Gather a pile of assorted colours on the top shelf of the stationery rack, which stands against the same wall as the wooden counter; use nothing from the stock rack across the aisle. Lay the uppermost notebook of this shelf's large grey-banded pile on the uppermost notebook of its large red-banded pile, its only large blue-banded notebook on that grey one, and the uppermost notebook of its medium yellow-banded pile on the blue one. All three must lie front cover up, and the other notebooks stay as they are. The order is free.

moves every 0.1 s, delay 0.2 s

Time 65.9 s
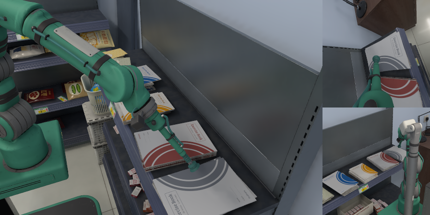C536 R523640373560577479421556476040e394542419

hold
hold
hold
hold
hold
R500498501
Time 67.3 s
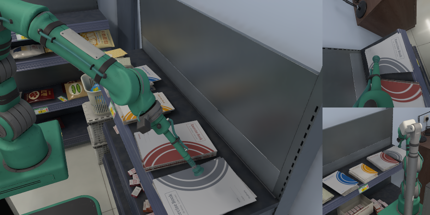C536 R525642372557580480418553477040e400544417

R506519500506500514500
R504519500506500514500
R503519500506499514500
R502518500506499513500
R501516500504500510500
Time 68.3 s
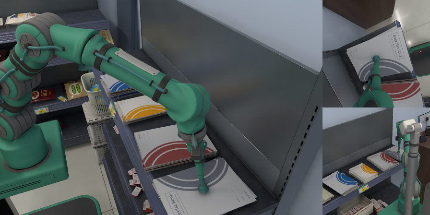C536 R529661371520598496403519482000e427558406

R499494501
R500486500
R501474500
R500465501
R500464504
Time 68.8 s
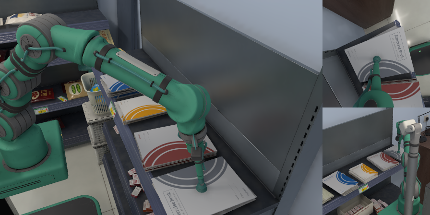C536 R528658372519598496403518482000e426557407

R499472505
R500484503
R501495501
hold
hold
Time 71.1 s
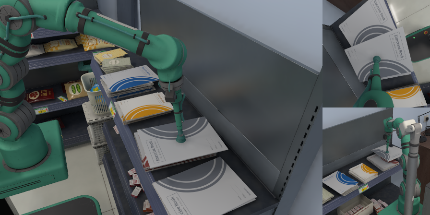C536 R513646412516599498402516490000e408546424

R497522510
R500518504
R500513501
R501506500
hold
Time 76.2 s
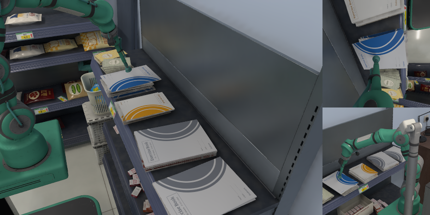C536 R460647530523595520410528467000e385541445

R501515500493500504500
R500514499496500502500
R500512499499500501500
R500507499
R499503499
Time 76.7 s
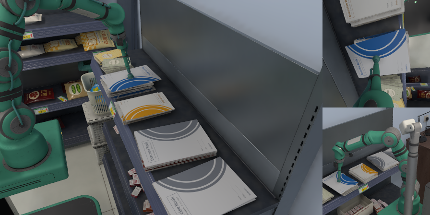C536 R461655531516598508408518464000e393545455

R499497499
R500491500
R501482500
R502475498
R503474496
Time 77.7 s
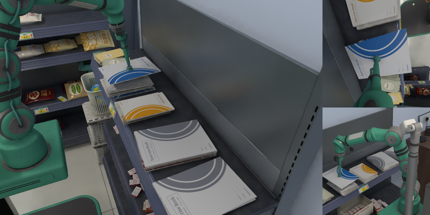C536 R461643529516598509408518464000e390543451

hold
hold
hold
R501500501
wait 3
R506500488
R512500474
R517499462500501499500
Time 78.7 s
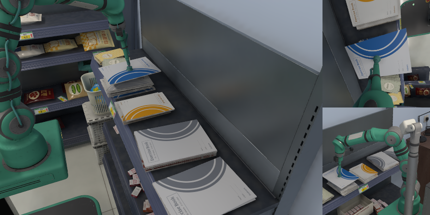C536 R462643529516598509408518464000e390542450

R521499456500503499500
R522500453499504500500
R522500452499504500500
R522500452498504499500
R521499452498505499500
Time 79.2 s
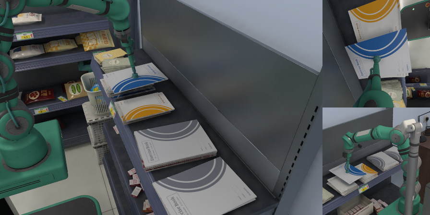C536 R472643506516598509407518468000e388540441

R521500452498505500500
R522499452499505500500
R522499453499505500500
R522499453498505499500
R522500452498504499500
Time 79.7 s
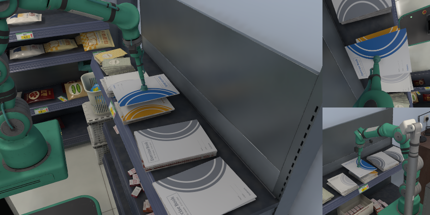C536 R483643480516599506404517476000e389540435

R522500452499503499500
R522500452499503500500
R522500452
R522500452
R521500452
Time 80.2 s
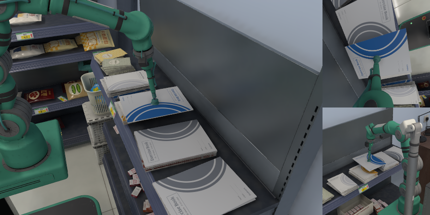C536 R495643454516599504403516482000e394541431

R521502453
R521505455
R518511461499501499500
R515517469
R510522480
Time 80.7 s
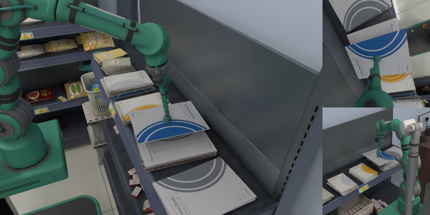C536 R507645429515599504403516482000e404543426

R506523489
R502518495
R501512498
R501506500
hold
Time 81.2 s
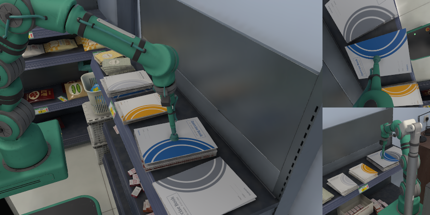C536 R510656421516599503403516483000e409546424

hold
hold
R500499500500500500530
R500497500
R500489501500499498500
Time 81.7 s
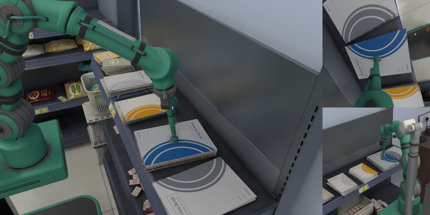C536 R510657421516599503403516483000e409546424

R499479503500499496500
R493469510499499493500
R488463519499499490500
R481466530500498488500
R476473537502498488500
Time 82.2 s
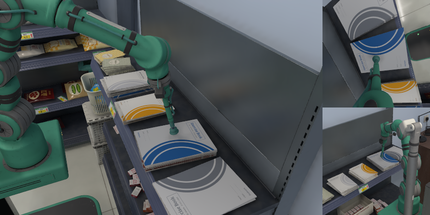C536 R508644425526596503405526481040e396541426

R473482541503498493500
R472489543503498498500
R473494544503498500500
R472497544503497501500
R472501544503497502500
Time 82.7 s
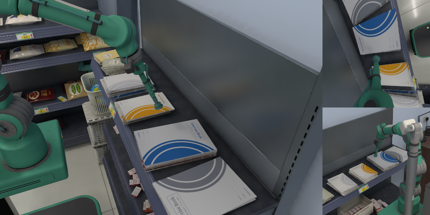C536 R493635448538592507410538479040e373538427

R474504542504497502500
R477507537504498501500
R480508531504498499500
R485507524504498499500
R490505516
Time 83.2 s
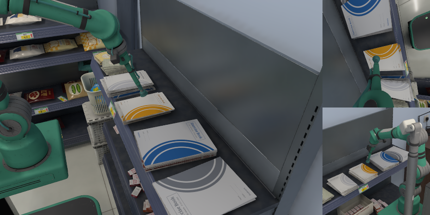C536 R479638469537592513411539477040e365539425

R495503508502499500500
hold
hold
hold
hold
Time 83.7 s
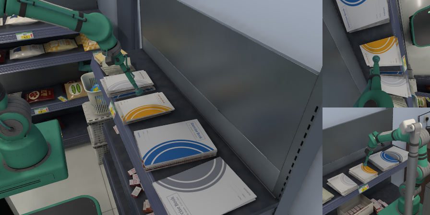C536 R476640473537591516411540477040e364539424

R500499500
hold
R500499499
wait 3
R506509502497500504460
R512519505495500508500
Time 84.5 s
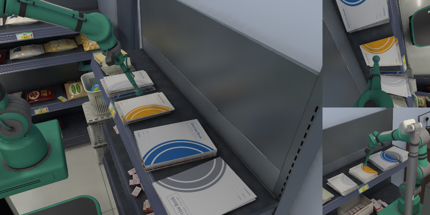C536 R476640473537591516411540477040e364539424

R514527506494500511500
R511528504494500511500
R507526502494500509500
R503521501496501506500
R500516500
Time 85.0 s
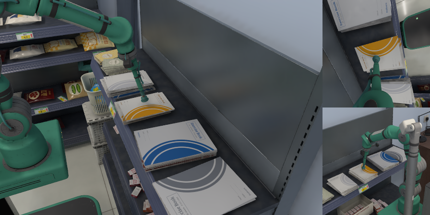C536 R482653475520598506406521474000e386540434

R500513500500500501500
R499507499
R499502499
R500495499500500499500
R501488500
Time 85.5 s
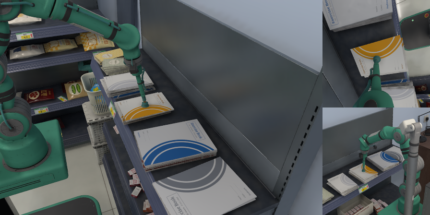C536 R482658475517599504405517474000e390541436

R501479500
R502473498
R503473496
R504477495
R503487497
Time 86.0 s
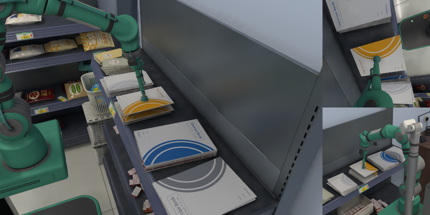C536 R482648474518598504405518474000e386540434

R502495499
hold
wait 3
R502501500
hold
hold
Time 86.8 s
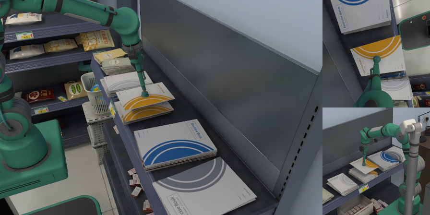C536 R483644474517598504405518474000e386540434

hold
R507499489
R513499476
R519500465500502500500
R522500459500503500500
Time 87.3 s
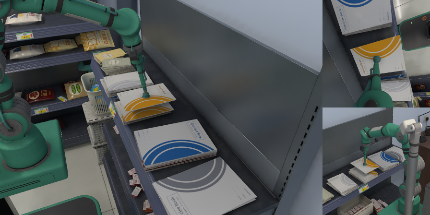C536 R485644469517598504405518474000e387540433

R523501455500504500500
R524500454499504500500
R524500454499504500500
R524500455499503500500
R523502455499502499500
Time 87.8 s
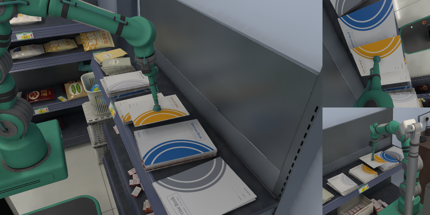C536 R498644445516599504403517481000e395541430

R523504457499502499500
R520509463
R516515471
R510519481
R506520489
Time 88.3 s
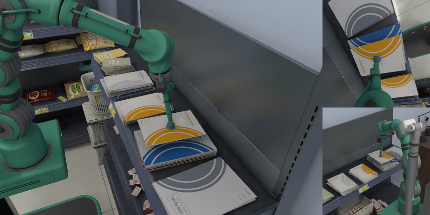C536 R509649424516599503403516483000e405544425

R503516495
R502511499
R501506500
hold
hold
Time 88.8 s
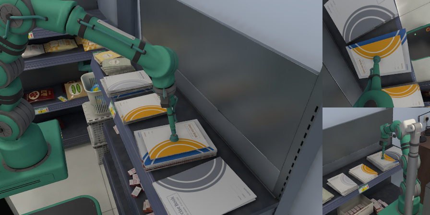C536 R510656421516599503403517483000e409546425

R501499500500500500530
R501497500
R501492500500500499500
R501485500500500497500
R499477500499500492500
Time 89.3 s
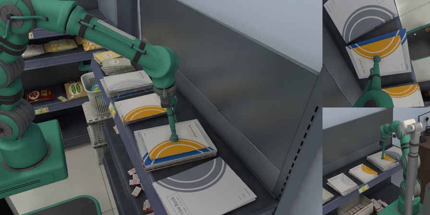C536 R511655421516599503403517483040e408546425

R498471500498500488500
R498468500498500486500
R498467500498500485500
R497467500498500484500
R497467500498500484500
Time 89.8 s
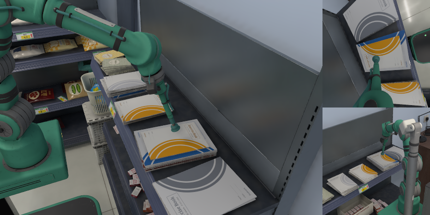C536 R510640421537593500409537482040e390540426

R497471500499501486500
R497475500499501489500
R497481500499500491500
R498485500499500493500
R499492500
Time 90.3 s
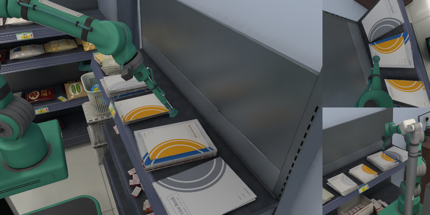C536 R508626421559581498420558482040e371539427

hold
R500499500500500500500
R500499500
hold
hold
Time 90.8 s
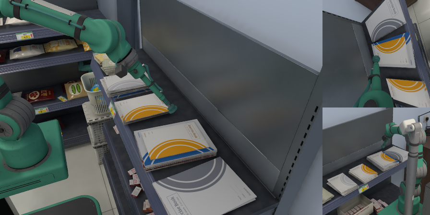C536 R508623421561579497422560482040e368539427

hold
hold
hold
hold
hold
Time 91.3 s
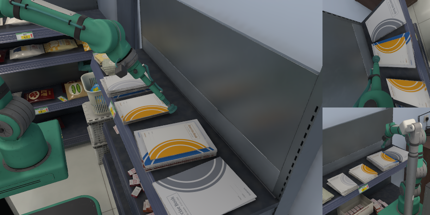C536 R508624421561579497422560482040e368539427

hold
hold
hold
hold
hold
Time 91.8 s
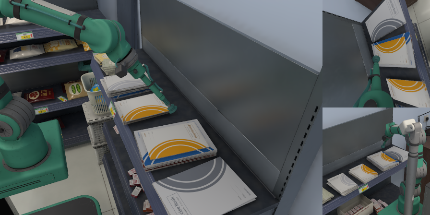C536 R508624421561579497422560482040e368539427

done
